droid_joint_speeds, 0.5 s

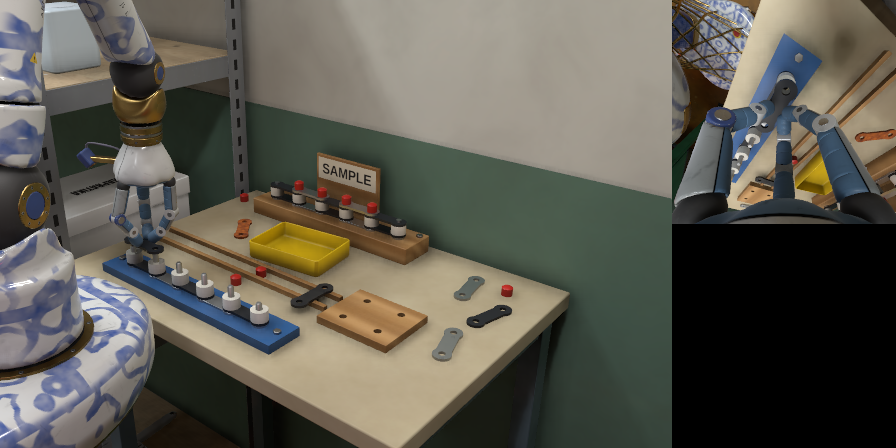R joints -23 15 4 131 2 34 24, 352 152 72, -2 3 -100, 100 1 -2, 6, tips 0 -21 146, 5 3 147, -6 3 146. Torso joints 516. Base. Camera -257 -718 536, 71 58 -40, 63 -77 0

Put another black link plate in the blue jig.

[0.00, 0.08, 0.00, 0.02, 0.00, -0.10, 0.00, 0.95, 0.000, -0.009, 0.007, 0.016, 0.011, 0.014, -0.017, 0.010, 0.012, 0.000, 0.000, 0.000, 0.000]
